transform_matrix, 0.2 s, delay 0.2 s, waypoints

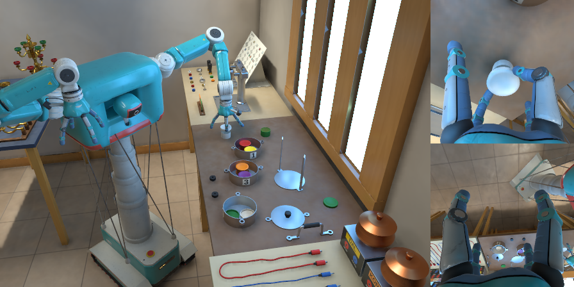R 314 -301 1162, 0 0 -100, 0 100 0, 126, tips 0 -73 123, 72 0 123, 0 72 123, -72 0 123. L 283 451 843, 1 1 -100, 69 -72 0, 50, tips 0 32 123, 83 0 119, 0 -32 123, -76 0 121. Base. Camera 1340 -744 1761, -58 61 -54, 74 68 -3
right matrix: -1.000 0.001 -0.001 0.314 0.001 1.000 0.004 -0.301 0.001 0.004 -1.000 1.162; gripper: 0.126; thumb: 0.000 -0.073 0.123; index: 0.072 0.000 0.123; middle: 0.000 0.072 0.123; ring: -0.072 0.000 0.123
left matrix: 0.721 0.693 0.007 0.283 0.693 -0.721 0.006 0.451 0.009 0.000 -1.000 0.843; gripper: 0.050; thumb: 0.000 0.032 0.123; index: 0.083 0.000 0.119; middle: 0.000 -0.032 0.123; ring: -0.076 0.000 0.121
base: 0.000 0.000 0.000

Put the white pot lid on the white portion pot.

right matrix: -1.000 -0.001 -0.002 0.315 -0.001 1.000 0.000 -0.301 0.002 0.000 -1.000 1.162
left matrix: 0.729 0.684 0.004 0.282 0.684 -0.729 0.008 0.451 0.008 -0.003 -1.000 0.823; gripper: 0.036; thumb: 0.000 0.017 0.118; index: 0.085 0.000 0.118; middle: 0.000 -0.012 0.115; ring: -0.075 0.000 0.122
base: -0.001 0.000 0.000
